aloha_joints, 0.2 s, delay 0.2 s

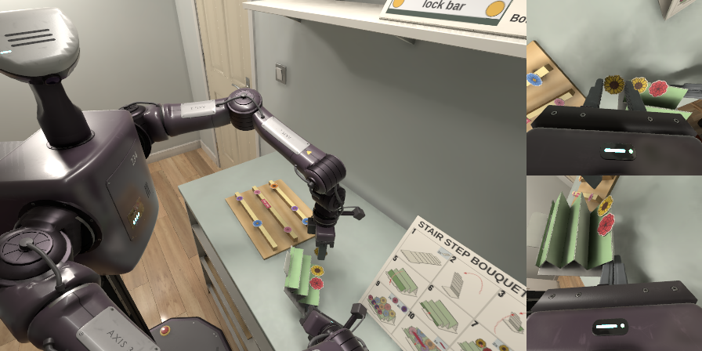R joints 69 35 -99 62 -43 51 68, 527 -80 48, -19 84 -51, 77 -19 -61, 0. L joints 96 10 -114 65 -71 16 -42, 575 64 106, -1 -2 -100, -14 -99 2, 37. Torso joints 787. Base. Camera 416 -489 787, 0 81 -59, 100 -3 -4
[1.681, 0.170, -1.993, 1.130, -1.237, 0.283, -0.726, 0.34, 1.211, 0.616, -1.724, 1.090, -0.759, 0.896, 1.193, 0.00, 0.787, 0.000, 0.000, 0.000]

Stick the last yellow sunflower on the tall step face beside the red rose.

[1.652, -0.089, -1.993, 0.983, -1.236, 0.318, -0.681, 0.32, 1.213, 0.618, -1.722, 1.094, -0.760, 0.895, 1.194, 0.00, 0.785, 0.000, 0.000, 0.000]
